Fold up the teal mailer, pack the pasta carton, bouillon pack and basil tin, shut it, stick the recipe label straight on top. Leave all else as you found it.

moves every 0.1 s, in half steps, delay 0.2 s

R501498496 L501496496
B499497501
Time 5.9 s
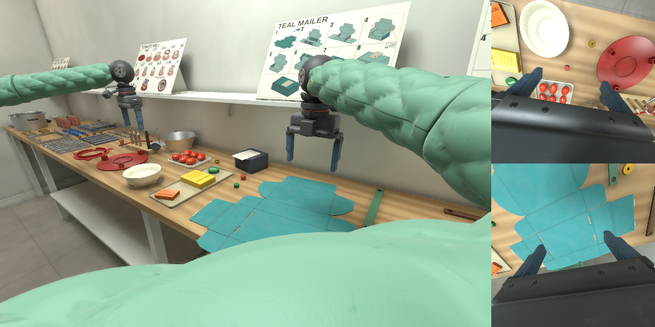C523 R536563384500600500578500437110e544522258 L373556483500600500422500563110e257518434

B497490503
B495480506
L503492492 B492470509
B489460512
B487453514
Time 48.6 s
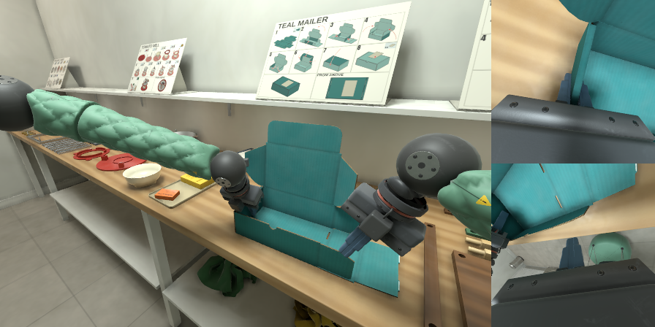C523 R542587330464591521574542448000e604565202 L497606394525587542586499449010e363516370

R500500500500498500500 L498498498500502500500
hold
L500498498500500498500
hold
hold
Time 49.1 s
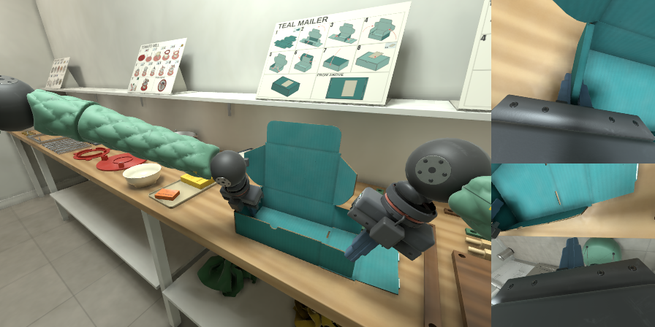C523 R542587330464591521575542448000e604566202 L497606394525587542586499449009e363516370

R500496498
R502496498 L500498498 B500501500
R505496497 L505498497 B500503500
R505496493 L507498493 B500505500
R507496491 L507498491 B501506500
R509496491 L509498491 B501507500
R511498491 L513498492 B500509501
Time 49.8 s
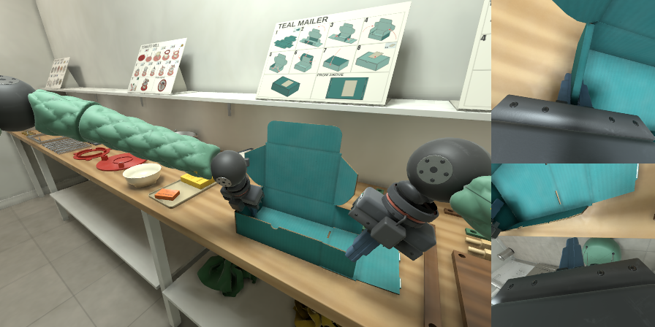C523 R543587329464591521574542448000e602565201 L497606394525587541586499449009e363516371

R514498490 L516498490 B500510500
R516496488 L516498488 B501511500
R520496487 L520498487e532506500 B501512500
R520498485 L522498485e538502499 B501514500
R521498483 L522498485 B501515500
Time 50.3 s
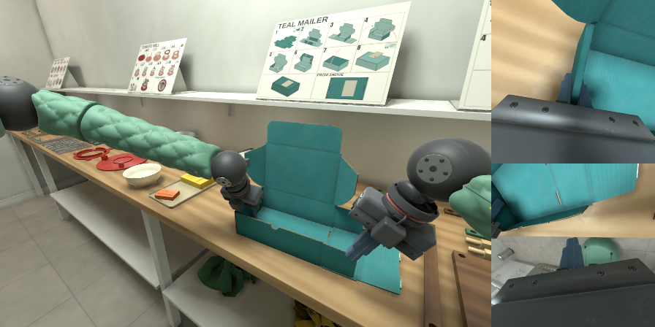C523 R543587330464591521575542448000e599565200 L497606394525588541586499449009e363516374

R521498483 L522498485 B501515500
R525496483 L525498483 B501515500
R527496482 L527498480 B501516500
R527496482 L527498482 B501517500
R525496481 L527498482 B501517500
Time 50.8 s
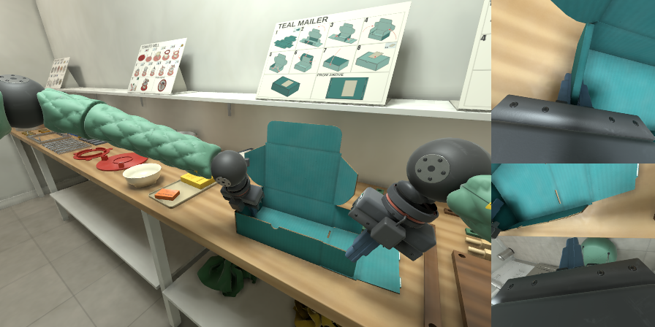C523 R543587330464591521574542448000e593564198 L497606394525588541586499449009e364516378

R527496482 L527498482 B501517500
R527498482 L527498482e543506496 B501517500
R527498480 L527498482 B501517500
R525496481 L525498481 B501517500
R525496483 L525498483 B501516500
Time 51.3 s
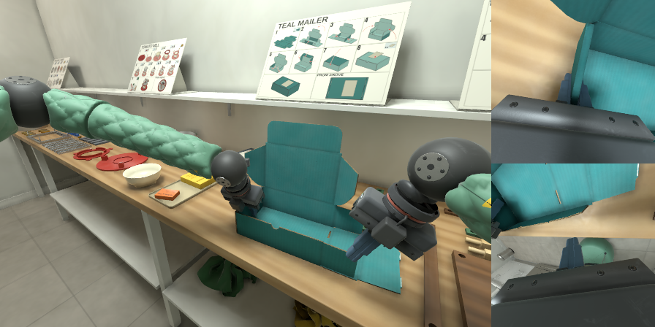C523 R543587329464591521574542448000e586562196 L497606394525588541586499449009e364516382

R522496485 L522498485 B501515500
R525498483 L525496483 B501515500
R520496485 L522496485 B501514500
R518496484 L520498487 B501513500
R516496486 L518498488 B501512500
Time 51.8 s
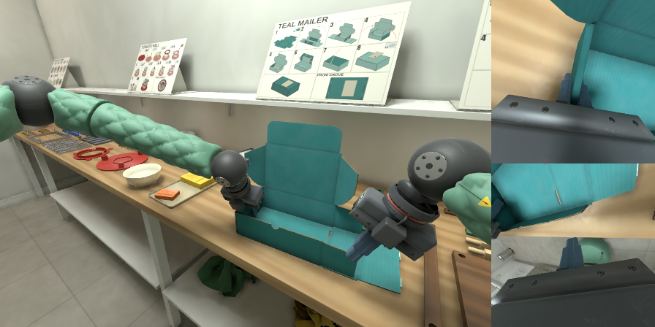C523 R543587329464591521574542448000e579561195 L497606394525588541586499449009e364516385

R514496488 L516498490 B501511500
R514496490 L514498490e525506495 B500509500
R511496491 L512498490 B500508500
R509496491 L507498491 B501507500
R507498493 L505498495 B501506499
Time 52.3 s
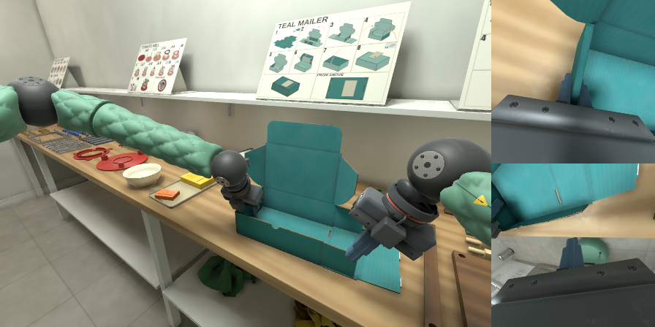C523 R543587329464591521574542448000e574560194 L497606394525588541586499449009e364516387

R503498496 L504498499 B500504500
R500496498
hold
hold
L498498498
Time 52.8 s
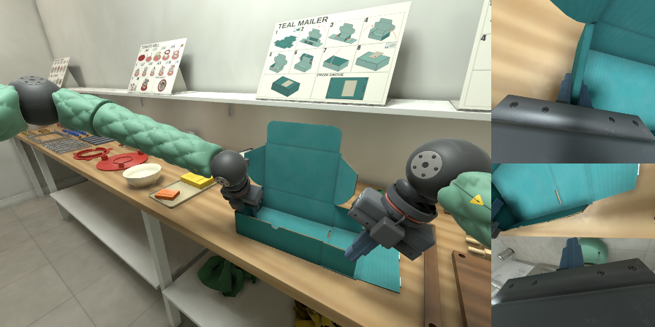C523 R543587330464591521574542448000e573560194 L497606394525588541586499450009e364516387

hold
hold
R505532509504494499500 L498496500500500500500
R510566518506488497500
R500580526
R493572535
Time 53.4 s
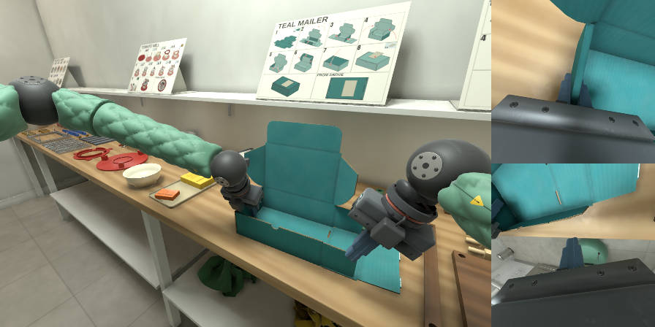C523 R544592331464591521576542451000e572563195 L497606394525588541586500449009e364516387

R506542545
R523510554
R519494563 L496496497
R501494567
R479494566
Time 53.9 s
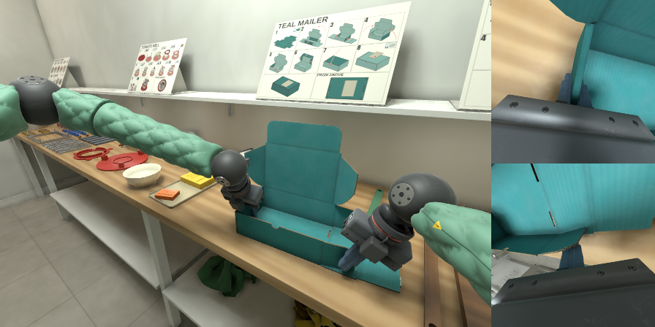C523 R547604343463591521578542453000e571569207 L497606394524588542587500450009e365516387

R460496557e488512571
R444496543502500498500e490508555
R432496523
R427496500
R434496483
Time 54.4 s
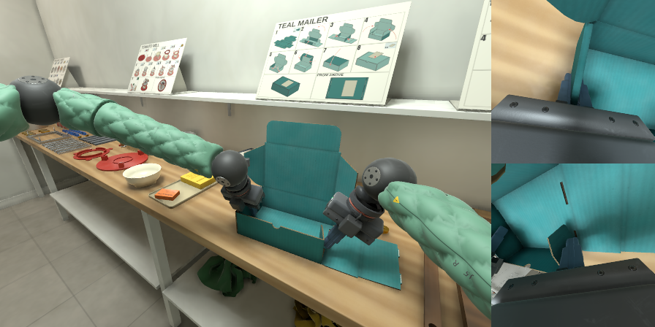C523 R539604357464591521578542453000e569571221 L497606394524588541586500450009e364516387

R458498484
R489498494
R537496509
R580494517
R604494505
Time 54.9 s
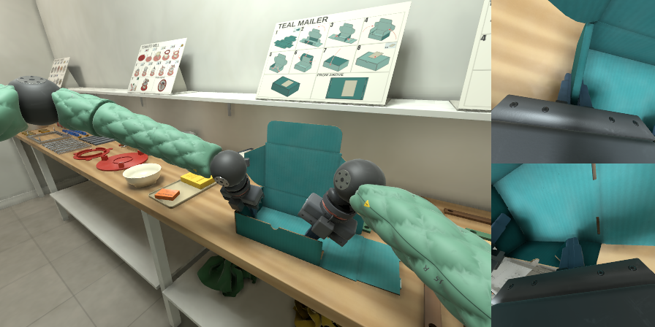C523 R529604355464591522578542454000e569572220 L497606394525588541586500449009e364516387

R609494487
R608492493503502494500
R605490513505504491500
R604490533506504489500
R594490548506504487500
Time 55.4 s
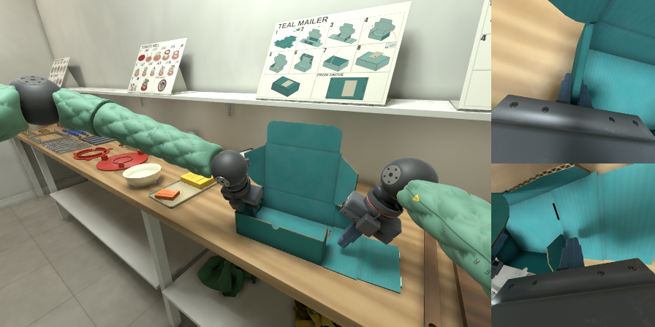C523 R557604357466591523578541454000e570569219 L497606394525588541586500449009e364516387

R577490567506506485500
R559490585506506485500
R506498590507504493500
R455504573508502503500
R440508524507502509500
